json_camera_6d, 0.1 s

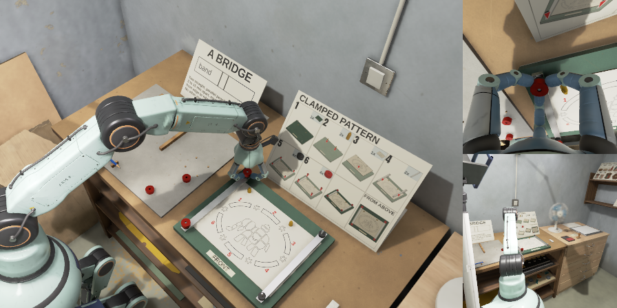R 50 66 1371, -1 64 77, 1 77 -64, 22, tips 0 -19 132, 16 9 132, -17 9 132. Base. Camera 1147, 1 -63 -78
{"arm": {"position": [0.050, 0.066, 1.371], "rotation": [1.000, -0.005, 0.014, 0.013, 0.772, -0.635], "gripper": 0.022, "thumb": [0.000, -0.019, 0.132], "index": [0.016, 0.009, 0.132], "middle": [-0.017, 0.009, 0.132]}, "base": [0.000, 0.000, 0.000]}

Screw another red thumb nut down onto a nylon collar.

{"arm": {"position": [0.049, 0.065, 1.370], "rotation": [0.874, 0.378, -0.305, -0.486, 0.673, -0.558], "gripper": 0.007, "thumb": [0.000, -0.015, 0.130], "index": [0.009, 0.007, 0.129], "middle": [-0.011, 0.005, 0.129]}, "base": [0.000, 0.000, 0.000]}
